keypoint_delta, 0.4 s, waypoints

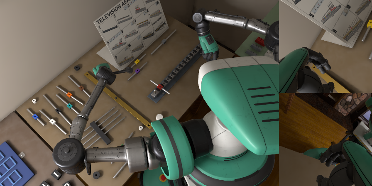R 339 919 713, 1 100 -3, 56 -3 -82, 28, tips 15 25 124, 24 68 125, 6 68 125, -10 40 66, -22 39 60. L -158 947 602, -5 100 1, 30 3 -95, 27, tips 15 -26 124, 24 -68 125, 6 -68 126, -10 -40 66, -22 -39 59. Base. Camera 1835, 0 87 48, 100 0 0

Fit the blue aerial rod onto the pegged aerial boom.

R500500500503500496498500504t500500500i500500500m500500500r500501499l500500499 L421507489531500513479500488t500500500i500499500m500500499r500500500l500500499 B500500500
